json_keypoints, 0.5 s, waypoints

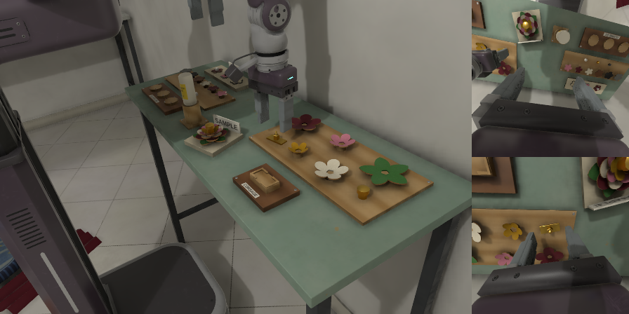R 380 -224 59, -1 0 -100, -19 98 0, 56. L 350 -22 257, 0 0 -100, 0 100 0, 94. Base. Camera -4 -791 423, 37 75 -55, 86 -50 -11
{"right": {"points": [381.3, -224.2, 178.7, 387.6, -261.3, 58.6, 373.1, -186.7, 58.9]}, "left": {"points": [349.7, -22.6, 376.7, 349.5, 34.6, 256.7, 349.5, -79.4, 256.6]}, "base": [0.0, 0.0, 0.000]}

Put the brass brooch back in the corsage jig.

{"right": {"points": [382.0, -224.7, 162.7, 385.2, -246.0, 42.6, 376.8, -202.8, 42.8]}, "left": {"points": [349.8, -22.3, 376.6, 349.7, 34.7, 256.6, 349.7, -79.3, 256.5]}, "base": [-0.1, -0.1, 0.000]}
